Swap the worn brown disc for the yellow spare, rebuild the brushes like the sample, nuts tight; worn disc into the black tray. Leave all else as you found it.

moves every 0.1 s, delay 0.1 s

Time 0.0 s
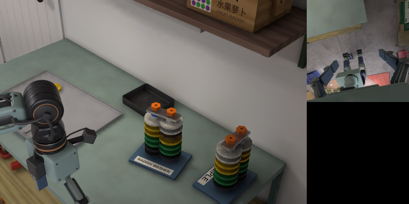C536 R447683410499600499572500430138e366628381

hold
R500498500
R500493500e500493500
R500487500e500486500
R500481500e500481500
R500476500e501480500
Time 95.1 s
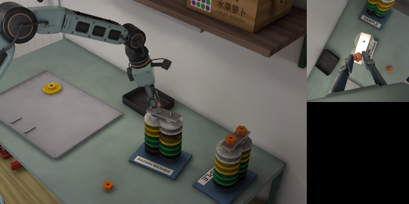C536 R500715547525596511512508401033e412615498

R502499500496462497500
R502499500496462497500
R502499501496462497500
R502500500497462496500
R502500500497462495500
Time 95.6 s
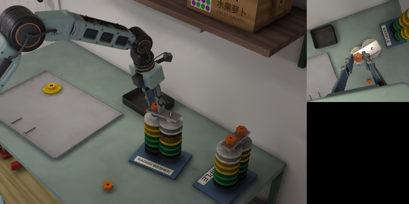C536 R500715547518596520574501433033e419615489

R502500500497462495500
R501501500497462495500
R501501500498461495500
R501501500498461495500
R501501500499461494500
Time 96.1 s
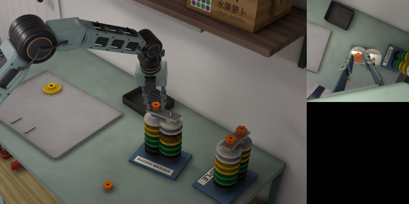C536 R500714547507596526600494496033e427618481

R501501500499461494500
R501501500500463494500
R501501499501462494500
R501501499501462494500
R501501499501464494500
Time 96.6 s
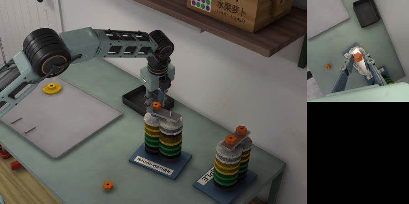C536 R500714547496596527577486562033e435625476

R501501499501469495500
R501501499502477496507
R501500499501487498500
hold
R500501500501500499500
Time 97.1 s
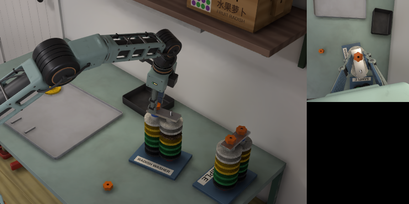C536 R500714546489596525544482588041e440631476

hold
hold
hold
hold
R500500501500510501500
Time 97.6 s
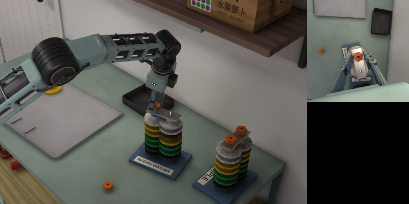C536 R500715546490596526544481588040e439631475

R500500501499522503500
R499500501499532504500
R500500501499540504500
R500499500500544505500
R500499501500545505500
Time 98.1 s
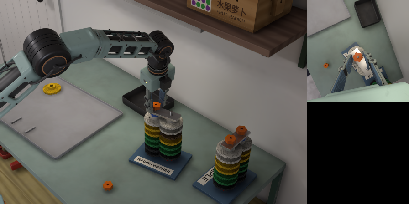C536 R500715547499596527583486554040e435625476

R501499500501545505500
R500499501501545505500
R500500500502544505500
R500500500502543505500
R500499500502544505500
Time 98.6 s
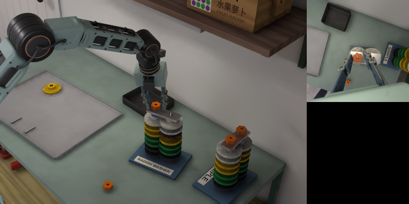C536 R500715547512596525596494474040e426617481

R500499501503544504500
R500500501503545503500
R500500500504545503500
R500500500504544503500
R500500499505545503500
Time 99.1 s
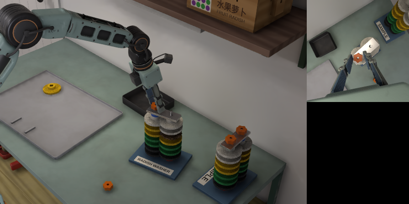C536 R500715547523596516546504411040e417615491

R499500500505545502500
R499500500505545502500
R499500501505544501500
R500500501505545501500
R499501500505545500500
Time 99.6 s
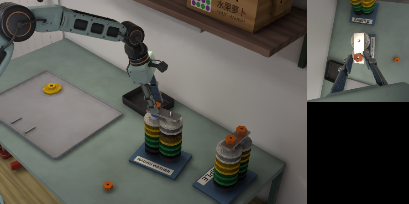C536 R500715547528596503465513407041e410617502

R499500501505543500500
R499500501504535499500
R500500500503527499490
R500500500502515499500
R500500500501505500500
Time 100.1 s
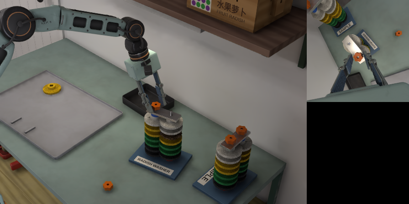C536 R500714547527596492417519448040e407624512

hold
hold
hold
hold
hold
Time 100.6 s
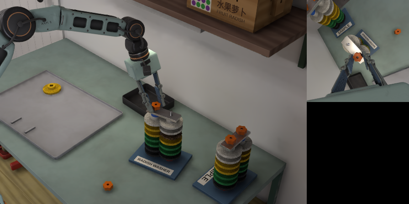C536 R499715547526596492416519450033e407624512

R501500501500499500500
R501500501499492500500
R501500500498482500500
R502500500497473500500
R502500500496466500500
R502500500495463500500
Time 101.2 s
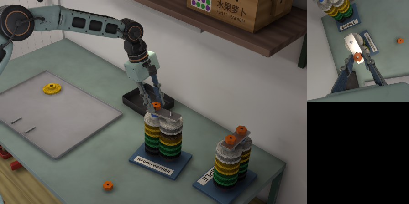C536 R499715547528596497435517426033e407621509

R502500500495462500500
R502500500495462500500
R502500500495462499500
R503499500495462498500
R503499500495462498500
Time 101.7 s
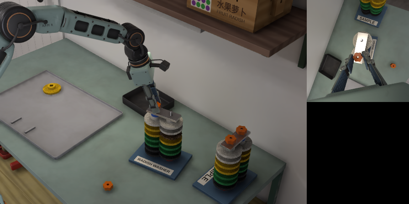C536 R500715547526596509498510400033e411616500

R503499500495461498500
R502499500496462497500
R502500500496462497500
R502500500496462497500
R502500500497462496500
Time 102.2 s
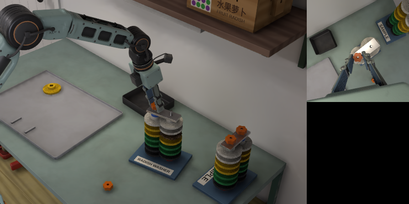C536 R500714547520596519563502423032e418615490

R502501500497462495500e511503488
R501501500497462495500
R501501500497461495500
R502501500498462495500
R501501500498462495500
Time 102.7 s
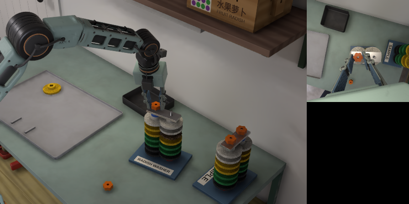C536 R500714547510596526598495483033e425617482

R501501500498462494500
R501501500499462494500
R501501499500461494500
R501501499500461494500
R501501499501462494500
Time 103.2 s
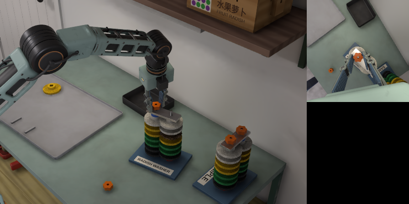C536 R500714547498596527585487551033e433623477

R501501499501464494500
R501501499502470495500
R501501499502478496507
R501501499501488498500
hold
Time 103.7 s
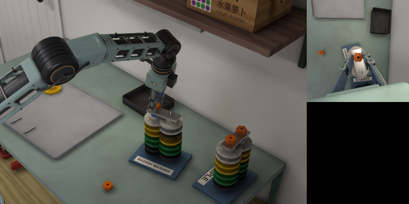C536 R500714546490596525545482587037e439630476

hold
hold
hold
R500500501500510501500
R499500501500521502500
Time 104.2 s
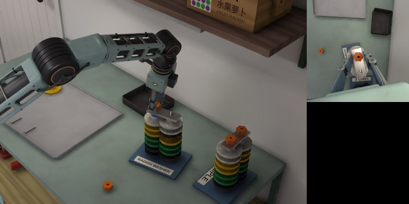C536 R500715546490596525546482587040e439631476

R499500501499532503500
R500499501499540504500
R500499501500544505500
R500500501501545505500
R500500500501544505500
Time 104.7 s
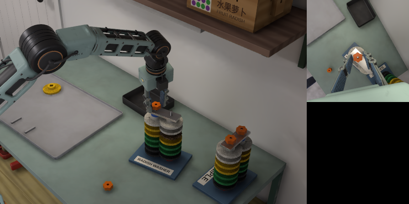C536 R500715547502596528591487539040e433623477

R500499500501544505500
R500499501501544505500
R500500501502544505500
R500500500503545505500
R500499500503545504500
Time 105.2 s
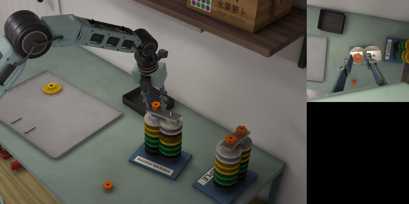C536 R500715547515596523591496458040e424616484

R500499500503544504500
R500500501504545504500
R500501500504544503500
R500500500504545502500
R499500500505544502500
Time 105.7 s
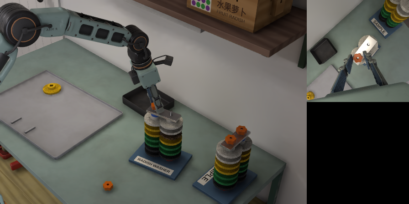C536 R500715547524596513530506405041e415615494

R499500500505544502500
R500500500505543501500
R500500501505544500500
R499500501505544500500
R499500501505543500500
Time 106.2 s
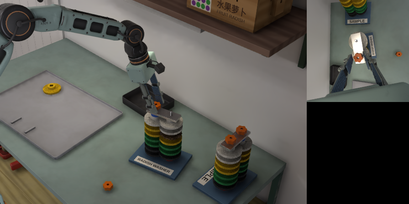C536 R500715547528596500450514414040e408619505

R499500500505537499500
R499500500503527499490
R499500500502515500500
hold
hold
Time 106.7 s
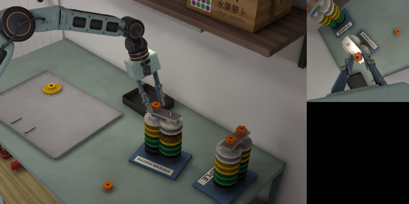C536 R499714547526596492415519450034e406624513

R501501501500498500500
R501501500499491500500
R501501500498482500500
R502501500497473500500
R502501500496466501500
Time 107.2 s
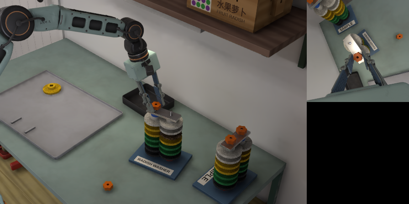C536 R499714547527596495426518435033e406623511

R502500500495462500500
R502500500494462500500
R502500500495462499500
R502500500495462499500
R503500500495462498500
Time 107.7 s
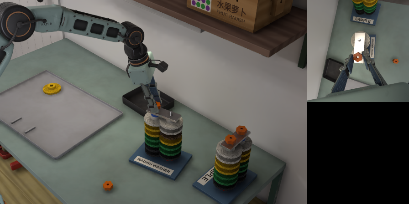C536 R499715547527596507485511402033e410617502

R503500500495462498500
R503500500496461498500
R502500500496461497500
R502500500496462497500
R502500500496463497500
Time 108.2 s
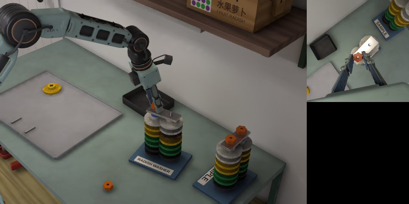C536 R500715547522596517552503415032e416614492

R502500500497461496500
R502501500497462496500
R502501500497462495500
R502500500497461495500
R501500500498462495500
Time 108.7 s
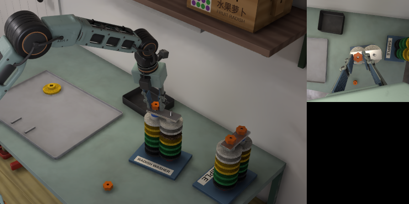C536 R500715547512596525595496469032e424616483

R501500500498462494500
R501501499499462494500
R501501499499462495500
R501501499500463495500
R501502499500462495500
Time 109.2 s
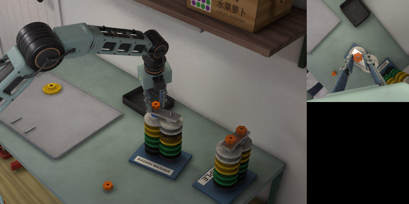C536 R500714547501596527592488538032e431621478

R501502499500462495500
R502502499500464495500
R502502499501469496500
R501503500501477497508
R501503500501487498500
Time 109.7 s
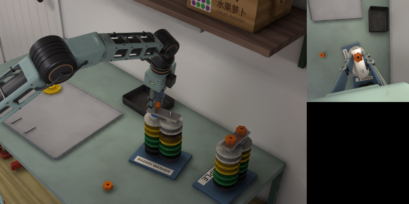C536 R500714546491596526550482585032e438629476

hold
hold
hold
hold
R500501500499511501500
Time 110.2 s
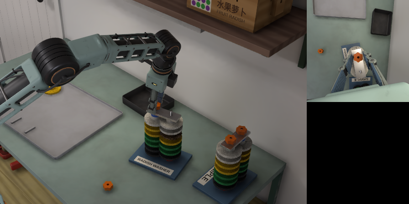C536 R500714546490596526543481588040e440631475

R500500500499522503500
R500500501499532504500
R500500501499540504500
R500499501500544505500
R500499501501545505500
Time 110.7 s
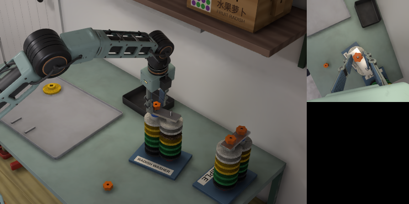C536 R500715547499596527583486553040e435625476

R501499500501544505500
R500499501501545505500
R500499500501544505500
R500500500502544505500
R500500501503545504500
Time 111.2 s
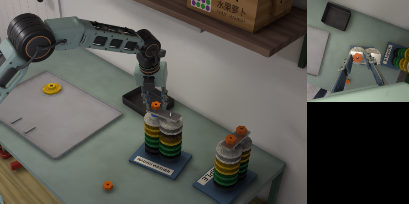C536 R500714547512596525596494474040e426617481

R500500500503545504500
R500499500503544504500
R500500500504545504500
R499500500504545503500
R499500500504544502500
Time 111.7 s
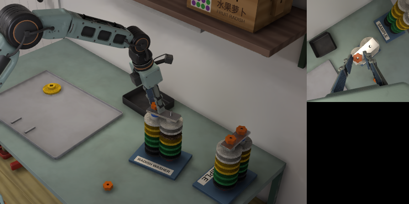C536 R500715547523596516546504411040e417615491

R499500501505545502500
R500500501505544502500
R500500500505544501500
R499500500505544501500
R499500500505544500500
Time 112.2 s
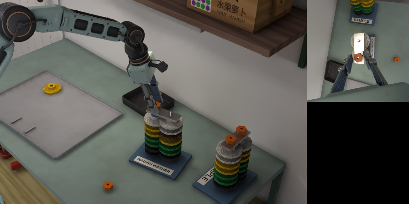C536 R500715547527596503465513407040e410617502

R500500501505543499500
R499500501505536499500
R499500501503527500490
R500500500502515500500
R500501500501505500500
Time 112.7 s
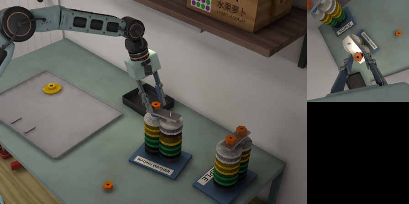C536 R500714547526596492416518448035e407624512

hold
R501501500500498500500
R501501500499491500500
R501500500498483500500
R502500499497474500500
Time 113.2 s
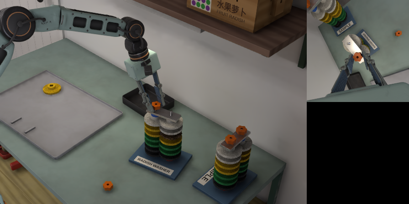C536 R499714547527596493420518442033e407623512

R502501499496466500500
R502501499495463500500
R502501499495463500500
R503501499495462499500
R503501499495462499500
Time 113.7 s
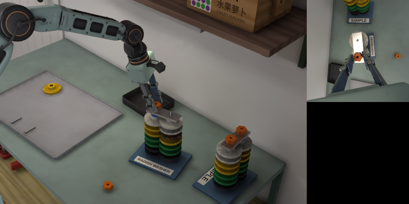C536 R499714547527596504470512405033e409618504

R503501499495462499500
R503502499495462498500
R503502500496463497500
R503502500496463497500
R503502500496462497500
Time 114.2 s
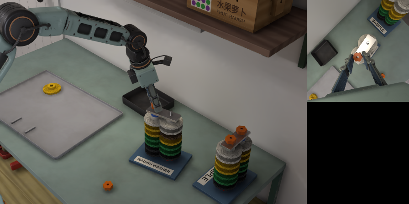C536 R499714547523596515539505408033e414614494

R503502500496462497500
R502502500496462497500e513503488
R502501500497463496500
R502501500497462496500
R502502500497462496500
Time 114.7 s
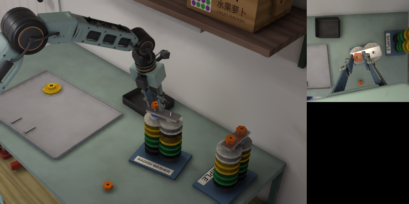C536 R500714547515596523589497454032e421615486

R502502500498462496500
R502502500499464495500
R502502500499470496500
R502503500499477496508
R502503500499487497500
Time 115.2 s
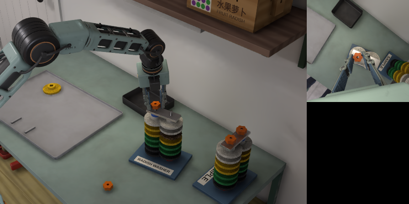C536 R500714547505596527598491515032e429619479

hold
R500500501500499500500
hold
hold
hold
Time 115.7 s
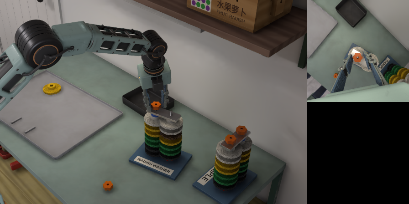C536 R500715547504596527597489523041e430620479

hold
R500500500500510500500
R500500500500522501500
R499499501501533502500
R499499501501539502500
R499499500502542502500
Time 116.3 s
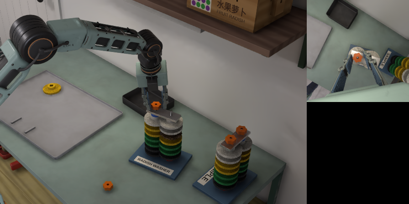C536 R500715547510596525599491494041e426617481

R500499501502544503500
R500498500502545502500
R500499501502544502500
R499499501503544502500
R500499501503542501500
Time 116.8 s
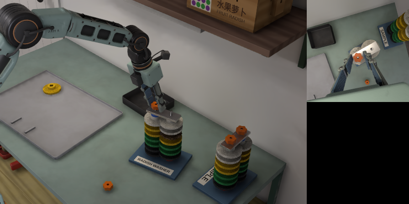C536 R500714547523596515564496423041e416614492

R500499500502536500500
R500499501501527500460
R500500500501515500500
hold
hold
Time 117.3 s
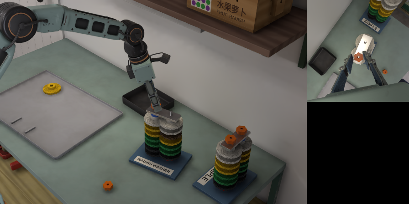C536 R500714547528596503512500401034e411617501

hold
hold
hold
hold
R500498501
